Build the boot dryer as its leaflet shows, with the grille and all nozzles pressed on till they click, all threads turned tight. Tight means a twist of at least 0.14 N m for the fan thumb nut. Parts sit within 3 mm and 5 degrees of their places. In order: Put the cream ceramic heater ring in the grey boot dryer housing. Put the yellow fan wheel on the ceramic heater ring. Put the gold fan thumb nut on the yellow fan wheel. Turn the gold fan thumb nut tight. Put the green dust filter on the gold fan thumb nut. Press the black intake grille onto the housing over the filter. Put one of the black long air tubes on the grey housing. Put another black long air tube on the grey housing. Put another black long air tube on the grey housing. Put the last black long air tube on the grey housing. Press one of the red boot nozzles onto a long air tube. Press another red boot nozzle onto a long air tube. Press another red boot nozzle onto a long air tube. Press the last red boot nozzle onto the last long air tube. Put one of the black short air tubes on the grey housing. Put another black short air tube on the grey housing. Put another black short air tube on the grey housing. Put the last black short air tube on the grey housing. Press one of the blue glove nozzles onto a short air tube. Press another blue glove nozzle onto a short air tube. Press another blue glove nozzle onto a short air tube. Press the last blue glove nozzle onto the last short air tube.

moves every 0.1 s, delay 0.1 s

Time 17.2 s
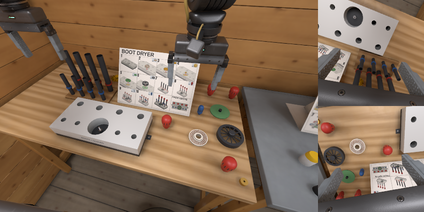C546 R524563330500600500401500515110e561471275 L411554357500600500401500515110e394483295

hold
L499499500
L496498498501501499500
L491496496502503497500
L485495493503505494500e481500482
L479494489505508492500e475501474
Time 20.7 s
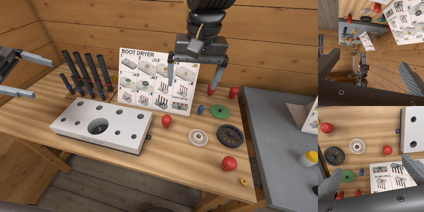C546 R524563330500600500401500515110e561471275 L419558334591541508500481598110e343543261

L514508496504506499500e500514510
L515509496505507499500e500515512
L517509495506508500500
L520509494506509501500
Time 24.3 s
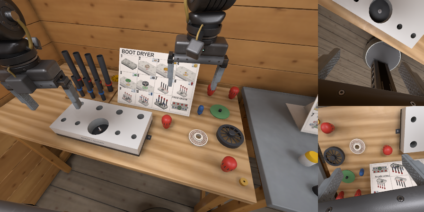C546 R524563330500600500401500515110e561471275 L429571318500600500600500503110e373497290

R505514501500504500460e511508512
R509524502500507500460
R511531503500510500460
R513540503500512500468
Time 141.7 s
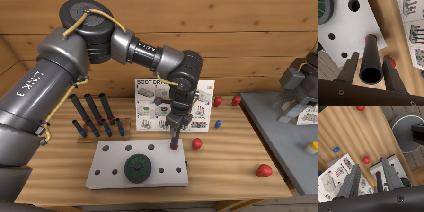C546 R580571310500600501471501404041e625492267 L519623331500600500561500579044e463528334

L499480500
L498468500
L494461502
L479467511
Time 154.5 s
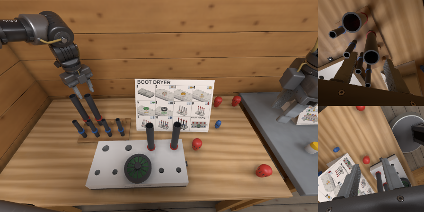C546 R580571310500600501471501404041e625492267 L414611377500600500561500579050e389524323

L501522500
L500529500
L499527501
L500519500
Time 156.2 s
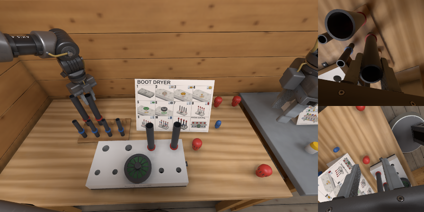C546 R580571310500600501471501404041e625492267 L414624377500600501561500579031e388532325

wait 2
L500491500
L501481500
L504470500e504479496
L510465501e509477498
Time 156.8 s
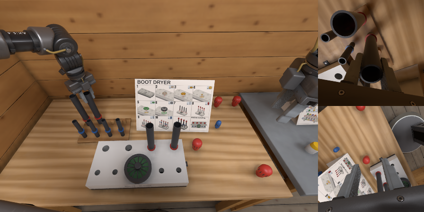C546 R580571310500600501471501404041e625492267 L414619377500600500561500579031e388530325

L528470505499500499500
L545481509498500498500
L555490510498500498500
L558495508498500498500
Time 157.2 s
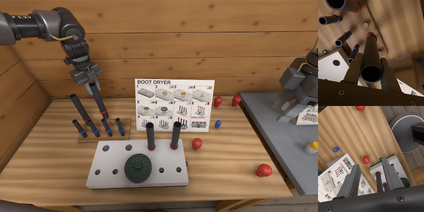C546 R580570310500600501471501404041e625492267 L427609379502600499561500579031e396523327

L557495500498500498500
L555495491499500498500
L551494479499500498500e517496504
L544494468499500498500e507493500
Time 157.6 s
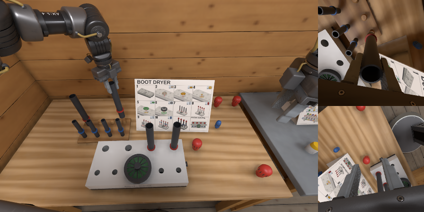C546 R580571310500600501471501404041e625492267 L450607378504600497561500579031e409523332

L532493457498500497500e495488494
L521494449e486486490
L509495443497500497500e478490488
L502495442e473495488
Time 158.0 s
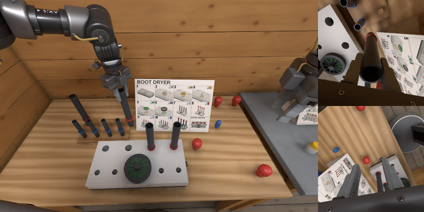C546 R580571310500600501471500404041e625492267 L462605360506600495561500579031e409519330

L496497446497500498500e473498488
L494499452498500498500e477500489
L495504461498500498500e480503492
L496508472498500499500
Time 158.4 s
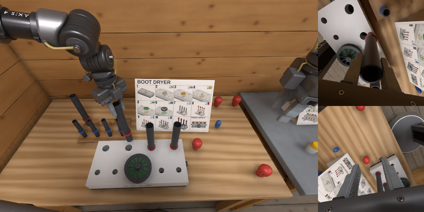C546 R580570310500600501471501404041e625492267 L461604339509599493561500579031e399517326

L498511485
L499511495
hold
L500502500
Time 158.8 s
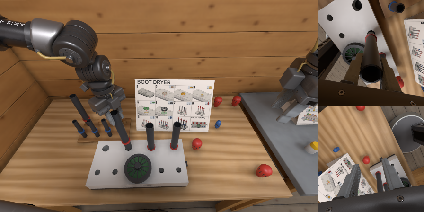C546 R580571310500600501471501404041e625492267 L460608334510599491561501579031e396520326

hold
hold
hold
L499502501
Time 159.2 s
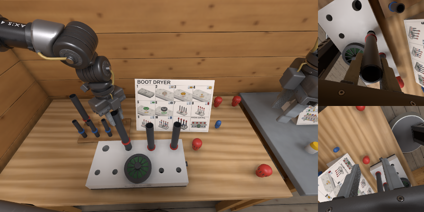C546 R580571310500600501471501404041e625492267 L460608334510599491561501579031e396520326

L499504501499500499500
L498505501
L498504501
L497502502
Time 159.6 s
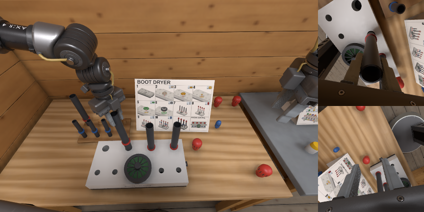C546 R580571310500600501471501404041e625492267 L459610334511599490561501579031e395521326

L497501502
L501500499502500502500
L505501495505500504500
L509501492506500506500
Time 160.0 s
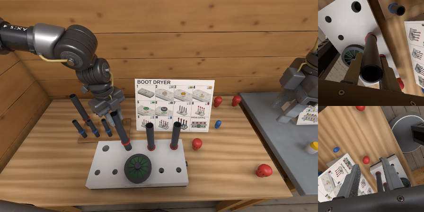C546 R580571310500600501471501404041e625492267 L459610334509599492561501579031e395522326

L510502491506500506500
L510503492505500506500
L508506493504500504500
L505513496
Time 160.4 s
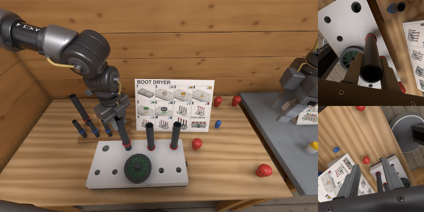C546 R580571310500600501471501404041e625492267 L463611331501600500561499579031e404519329

L502520498
L500522500
L500520500e502512505
L501514500
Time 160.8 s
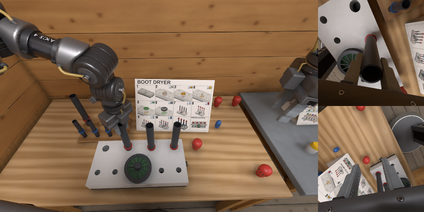C546 R580571310500600501471501404041e625492267 L464619330500600501561499579031e408524332

L501508499
hold
L500501499
L500501500
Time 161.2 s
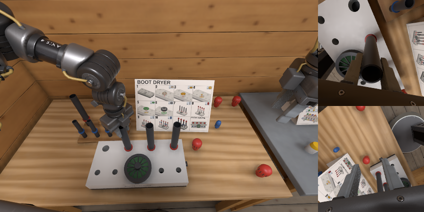C546 R580571310500600501471501404041e625492267 L464622330500600501561499579031e409526333

hold
hold
L500501500500500500513
hold
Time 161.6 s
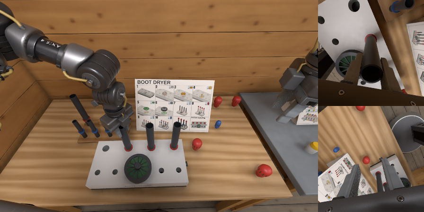C546 R580571310500600501471501404041e625492267 L464622330500600501561499579031e409526333

L500501500
hold
hold
hold
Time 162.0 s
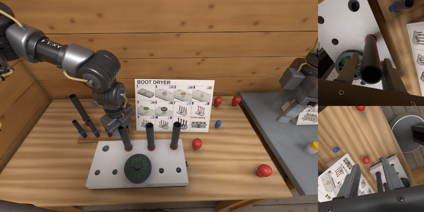C546 R580571310500600501471501404041e625492267 L464623330500600501561499579044e410526333

L500495499
L500487499
L500475500
L499465501
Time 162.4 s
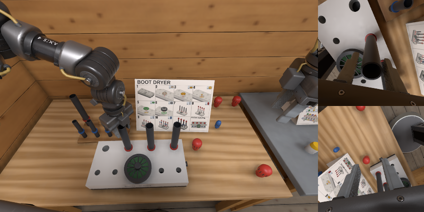C546 R580571310500600501471501404041e625492267 L464619330500600501561499579044e409525333

L490465506
L474474516
L461484526499500500500
L454492531e461500481
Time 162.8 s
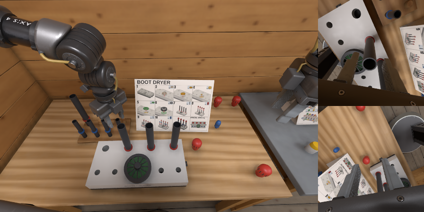C546 R579571310500600501471501404041e624492267 L457607335500600501561499579044e402517328

L452497532500500500506e465503482
L454499531e471506485
L455500531e475507487
L454500531e480507489
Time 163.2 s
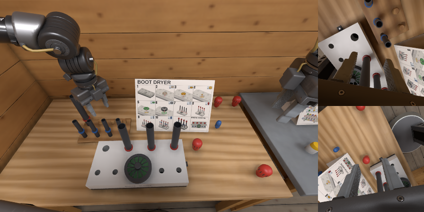C546 R580571310500600501471501404041e625492267 L439605347501600500561499579050e388518320

L453501532e483506490
L453502532e488506493
L453502532e492505496
L454502531e496505499
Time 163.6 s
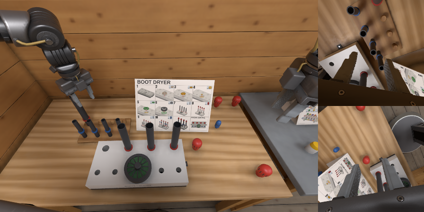C546 R580570310500600501471501404041e625491267 L420606360501600500561500579050e381521316

L456503530e499505502
L459505528e502505504
L466506524
L473508519
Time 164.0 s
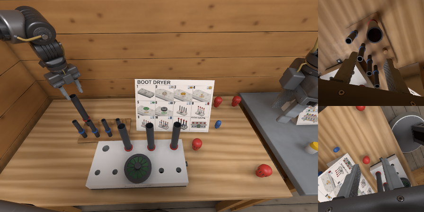C546 R580571310500600501471501404041e625492267 L402607372501600500561499579050e380523316

L483509513
L492510506
L499508502
L501504500500500500500
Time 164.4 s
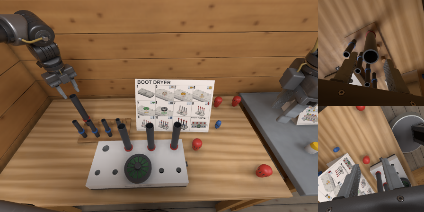C546 R580571310500600501471501404041e625492267 L396611376500600500561500579050e381525318

hold
hold
hold
L499510500
L499521499500500501500
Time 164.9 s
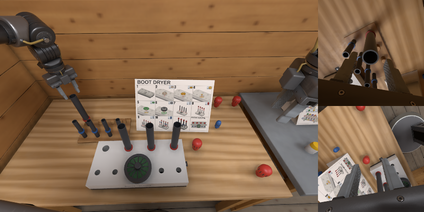C546 R580571310500600501471501404041e625492267 L397612376501600500561500579050e381526319

L499528499
L500527500
L499519500
L500510500
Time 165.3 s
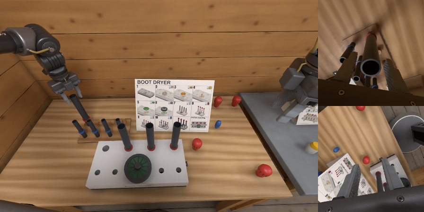C546 R580571310500600501471501404041e625492267 L396621376500600500561500579050e381531320

hold
hold
L500499500500500500460
L500500500500500500460
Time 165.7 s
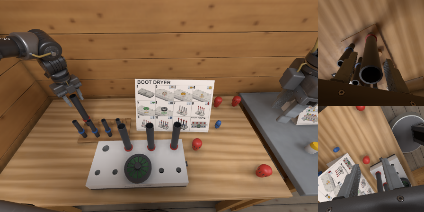C546 R580571310500600501471501404041e625492267 L396624376500600500561500579050e381533321

L500500500500500500460
L500500500500500500468
hold
hold
L500492500
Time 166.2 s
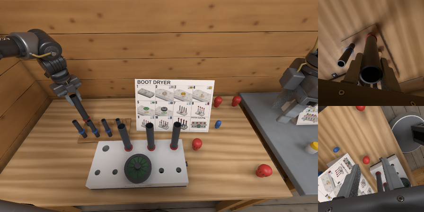C546 R580571310500600501471501404041e625492267 L396624376500600500561500579031e381533321

L500482500
L501471499
L504464497500500499500
L513458493499500499500e504475494
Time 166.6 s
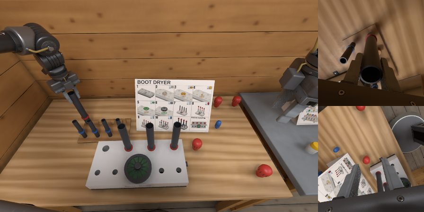C546 R580571310500600501471501404041e625492267 L396619376500600500561500579031e381530319

L522456489499500499500e506473494
L531458485498500499500e508473494
L537461483498500498500e510471493
L540465482498500498500e512471494
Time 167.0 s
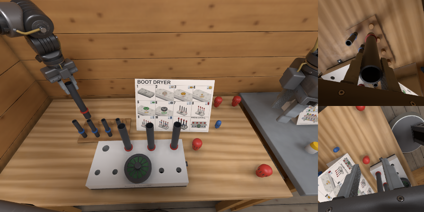C546 R580571310500600501471501404041e625492267 L404601372501600499561500579031e382519317

L541467480498500498500e514469493
L538469475498500498500e510473491
L533471469498500498500e504477487
L525475461498500498500e496478480
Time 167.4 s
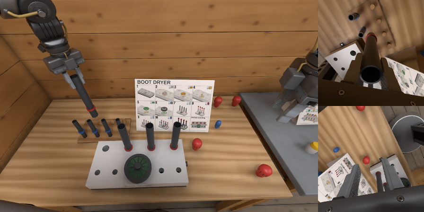C546 R580571310500600501471501404041e625492267 L420587364504600497561500579031e386508313

L518480454498500498500e489482477
L514494451497500498500e482494480
L513509452497500498500e479506486
L510529462497500498500e482516496
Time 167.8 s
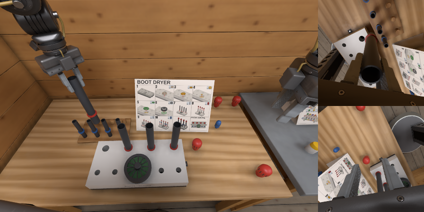C546 R580571310500600501471501404041e625492267 L427579349505600495561501579031e382501305

L508542474498500498500e484526505
L505547485498500498500
L503544491498500498500
L502536495
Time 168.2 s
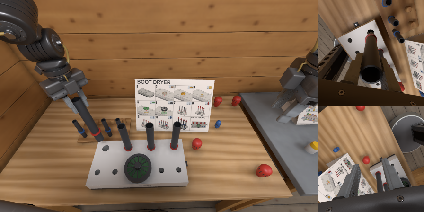C546 R580570310500600501471501404041e625492267 L431594335508599492561502579031e376510306

L501528497499500498500
L501520499
L500513500
L500507500
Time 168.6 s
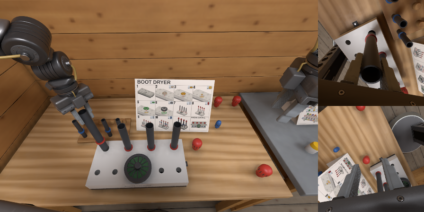C546 R580570310500600501471501404041e625491267 L432606334510599490561502579031e375518310

hold
hold
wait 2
L500502500
L500504500
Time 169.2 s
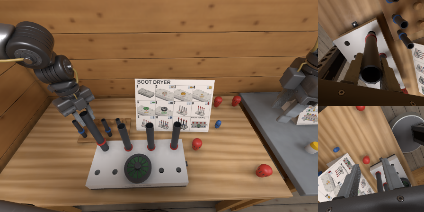C546 R580570310500600501471501404041e625491267 L432608334510599490561502579031e375519310

L500505500
L499503501
L498502502
L497501503501500501500
